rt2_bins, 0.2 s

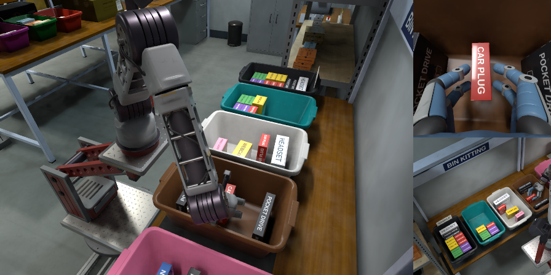R 695 -151 67, -4 62 -79, 100 6 0, 41, tips 18 -29 147, 18 28 146, -18 29 147, -18 -28 146. Base. Camera 836 -613 731, -31 70 -64, 92 40 0

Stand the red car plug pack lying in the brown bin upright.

0 128 128 128 128 128 128 188 128 133 127 128 123 128 128 124 128 128 131 128 128 128 128
